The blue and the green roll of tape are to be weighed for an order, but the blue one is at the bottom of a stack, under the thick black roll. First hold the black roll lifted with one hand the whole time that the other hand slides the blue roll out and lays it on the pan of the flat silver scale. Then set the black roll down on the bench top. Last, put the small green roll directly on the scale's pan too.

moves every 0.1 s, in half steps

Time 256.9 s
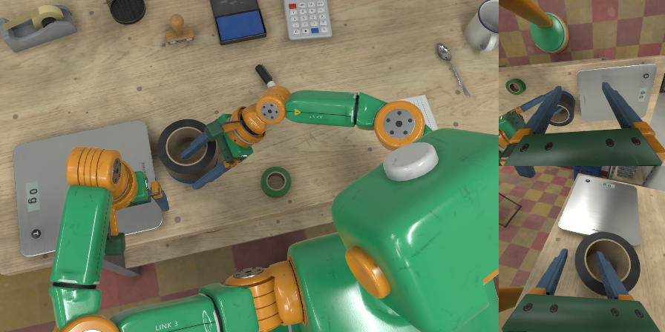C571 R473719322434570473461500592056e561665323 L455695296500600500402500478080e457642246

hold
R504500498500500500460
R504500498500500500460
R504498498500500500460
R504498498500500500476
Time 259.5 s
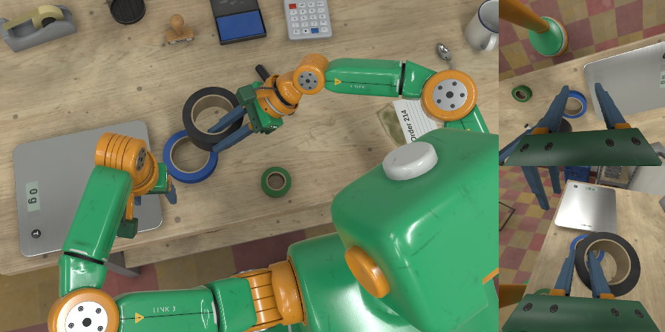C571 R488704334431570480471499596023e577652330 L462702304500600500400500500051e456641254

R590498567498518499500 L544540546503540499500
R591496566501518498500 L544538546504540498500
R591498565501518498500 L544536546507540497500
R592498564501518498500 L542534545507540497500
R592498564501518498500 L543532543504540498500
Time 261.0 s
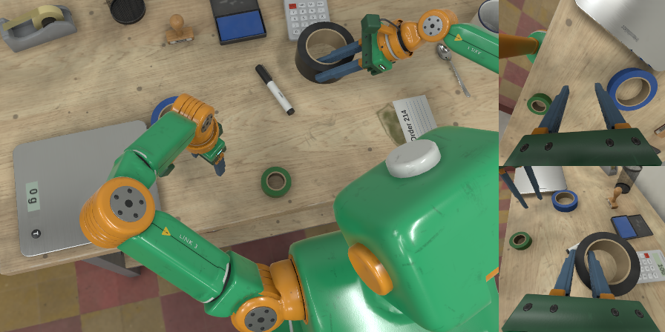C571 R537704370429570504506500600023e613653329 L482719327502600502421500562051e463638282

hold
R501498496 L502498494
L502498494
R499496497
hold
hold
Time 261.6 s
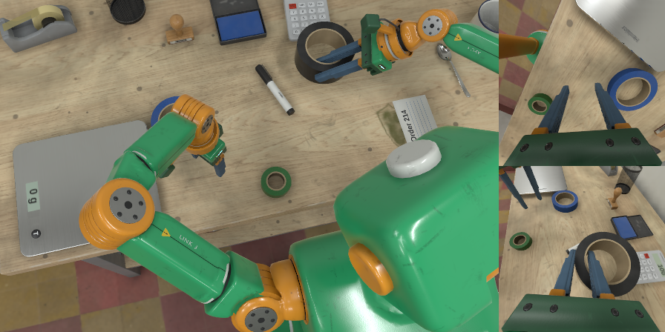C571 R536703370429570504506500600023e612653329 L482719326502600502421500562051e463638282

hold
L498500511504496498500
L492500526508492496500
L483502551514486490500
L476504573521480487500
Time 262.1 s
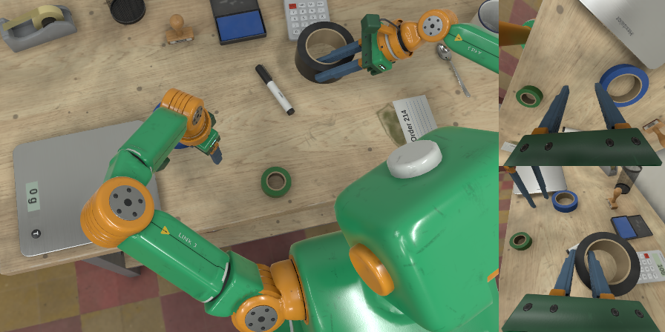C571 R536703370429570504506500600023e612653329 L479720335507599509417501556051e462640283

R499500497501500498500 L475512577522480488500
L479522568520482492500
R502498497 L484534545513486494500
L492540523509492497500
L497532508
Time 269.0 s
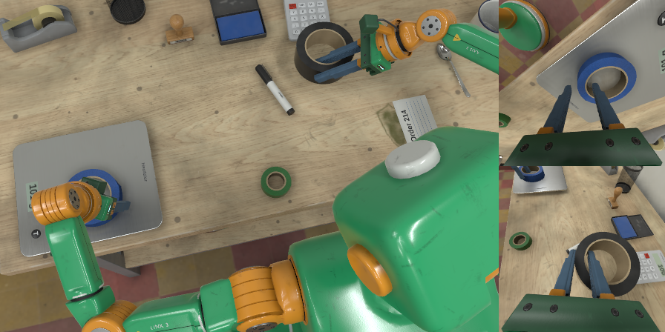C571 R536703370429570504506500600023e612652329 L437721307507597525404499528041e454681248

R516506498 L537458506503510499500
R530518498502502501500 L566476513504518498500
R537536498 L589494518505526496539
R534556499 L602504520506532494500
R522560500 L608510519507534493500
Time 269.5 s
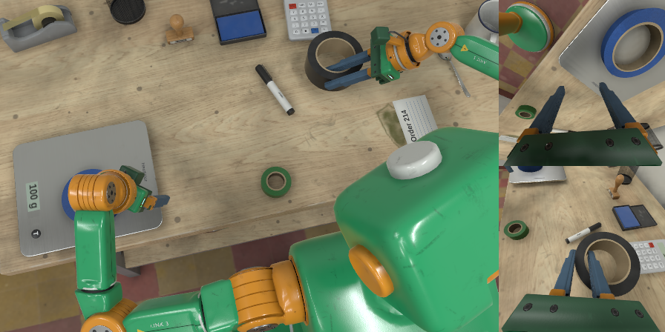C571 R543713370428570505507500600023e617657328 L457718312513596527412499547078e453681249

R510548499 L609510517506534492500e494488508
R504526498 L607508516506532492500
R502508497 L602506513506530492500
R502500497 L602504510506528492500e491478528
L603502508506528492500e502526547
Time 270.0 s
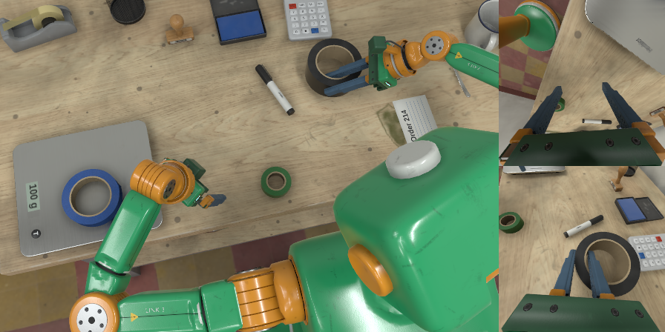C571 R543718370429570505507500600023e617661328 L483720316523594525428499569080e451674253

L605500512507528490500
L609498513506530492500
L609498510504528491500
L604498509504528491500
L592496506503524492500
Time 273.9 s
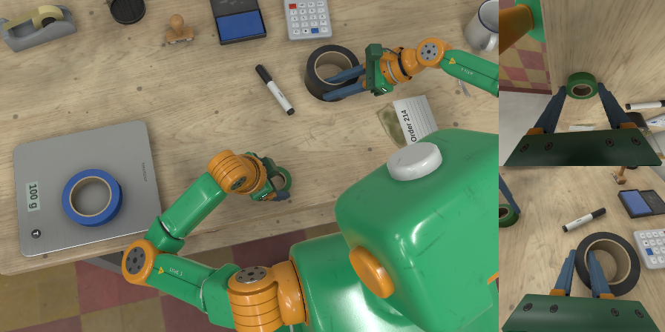C571 R544725370429570505507500600029e615665329 L517730321538591520453500588060e462696274

hold
R501496498
R502486497 L499492497
R501474496 L496484499500498500500
R506456494 L479474506500492500500
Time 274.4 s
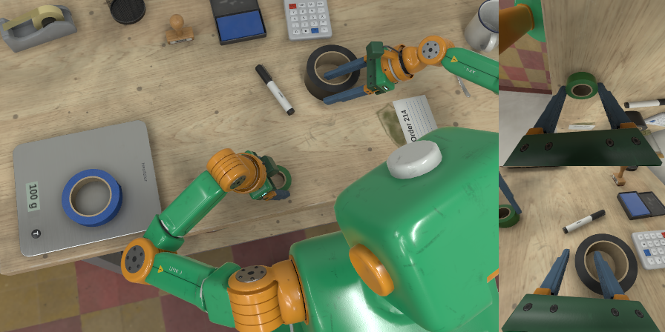C571 R544722370429570505507500600048e616663329 L517728321538591520453500588060e462695275

R514440493499498502500e512468493 L461470512500484500500
R534438484499492502500e521466487 L437474523502476501500
R554448476500488500532e533476479 L418484529502470501500
R575454471498484499500e543490471 L407488532501464503500
R584460467497482501500e542496470 L403490529501462503500
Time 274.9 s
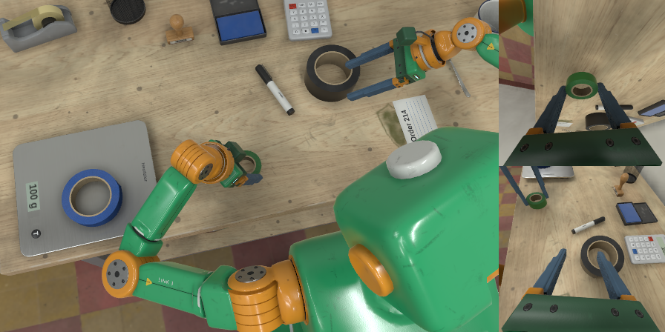C571 R555707366429570500499500600071e624656323 L499722327533590528434501575060e456688269

R582466471499484502500 L402492528501462503500
R571472473498486499500 L398494526501464503500
R548482479498488499500 L395494521501464503500
R525490488 L394494518501464503500
L392496514499462504500
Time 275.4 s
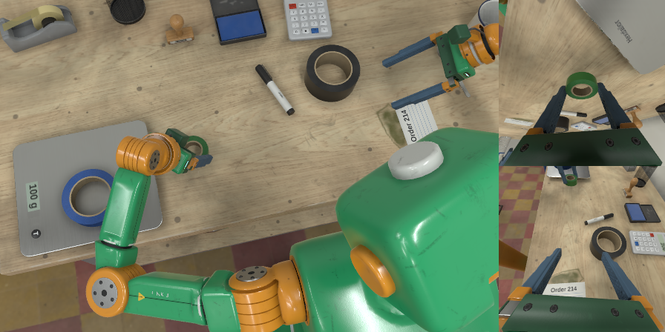C571 R571701361429570492489500599080e632656317 L472720334523590537413501550060e453682263

L394496511499464504500
L392496507501464503500
R502500497 L393498505501464503500
L398500502499466504500
L406500500499470504500
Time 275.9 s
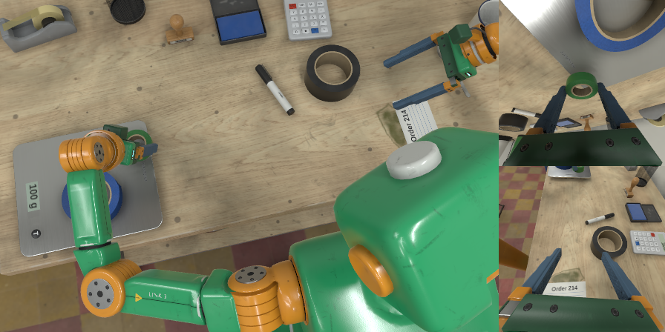C571 R571701360429570492489501599080e632656317 L445719337511590541402502521060e452680264

L429500498499476504500
L455500499499484504500
L481500499
hold
hold
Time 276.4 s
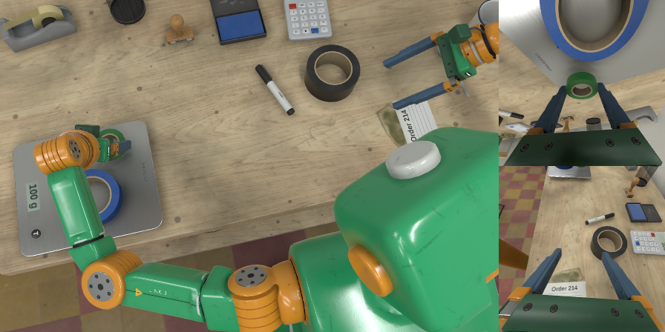C571 R571701360429570492489501599080e632656317 L434719337504591542400500509060e452679267

hold
hold
hold
L499506497
L501512496
L502522497
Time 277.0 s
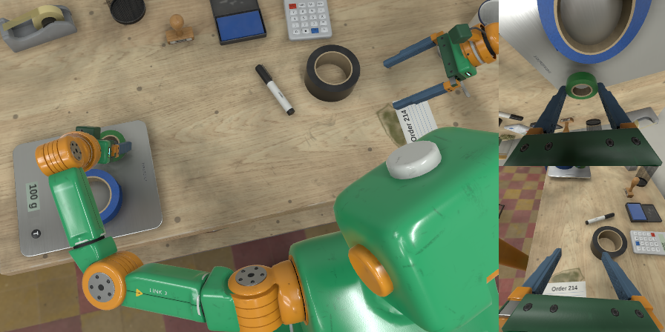C571 R571701360429570491489501599080e631656317 L434721337504591542400500509060e453679266

L502528497
L502524497
L502514497
L502506497
hold
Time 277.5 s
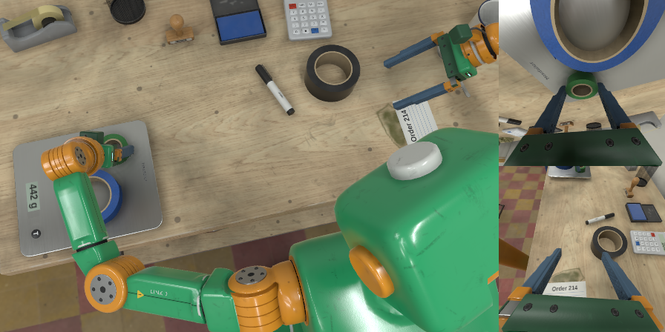C571 R571701360429570492489501599080e631656317 L434726337504590542400500509060e453681266

hold
hold
L502502497500500500520
L502500497
hold
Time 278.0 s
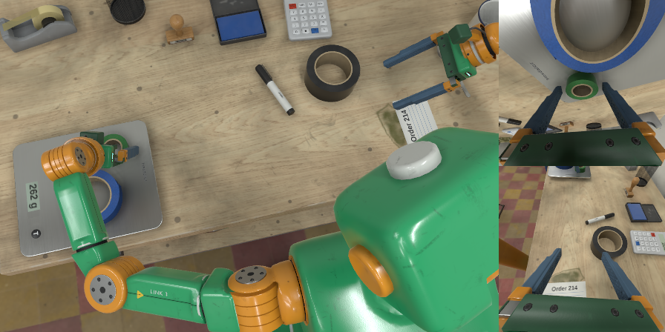C571 R571701360429570491489501599080e631656318 L434726337504590542400501509080e453681265

L501496498
L501486498
L504472498
L510448492
L518432483499500502500
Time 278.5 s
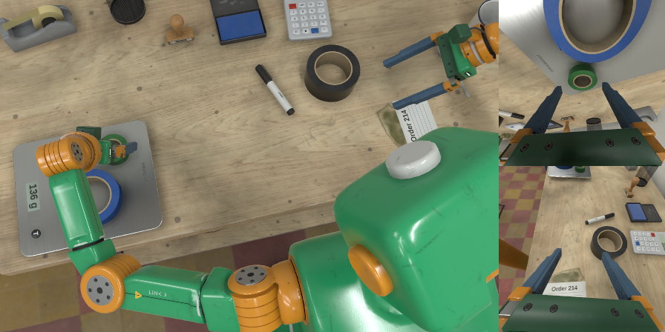C571 R571701361429570491489501599080e631656317 L435718336504591542400500509080e452679265

L532426471
L541430460
L538450461
L529468471499502497500
L514486486
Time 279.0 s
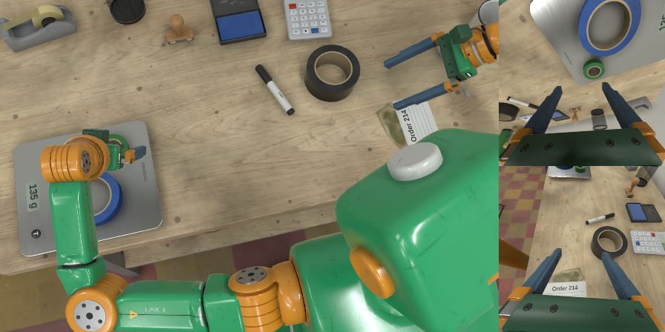C571 R571701360429570491489501599080e631656318 L442704328502591542400499508080e450671257

L506496494
hold
hold
hold
hold
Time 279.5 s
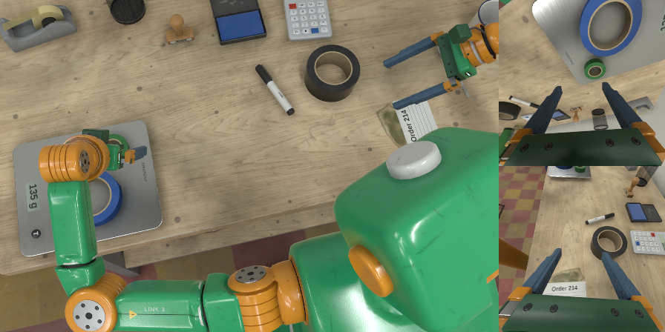C571 R571701360429570491489501599080e631656317 L442704328503591542400500509080e450671257

L503500495
L502500494
hold
hold
hold
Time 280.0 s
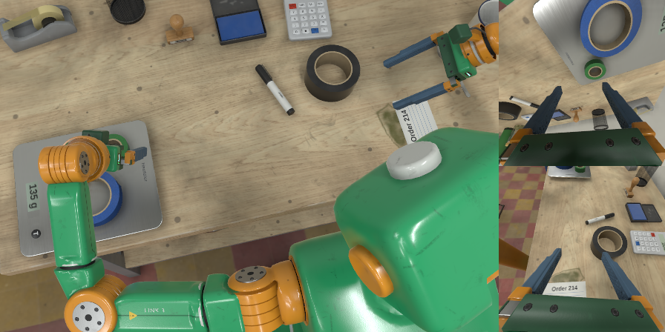C571 R571701360429570491489501599080e631656318 L443704327504591542400500509080e450670257

hold
hold
hold
hold
hold
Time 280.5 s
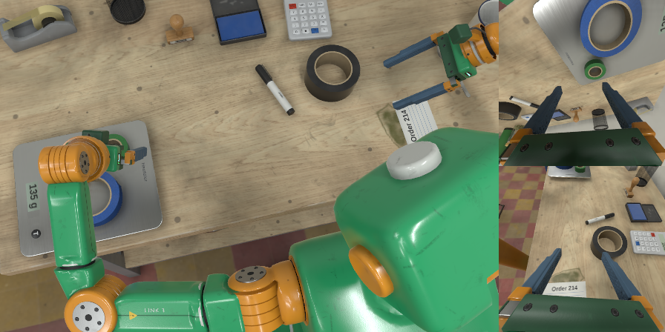C571 R571701360429570491489501599080e631656318 L442704328504591542400500509080e450670257

done
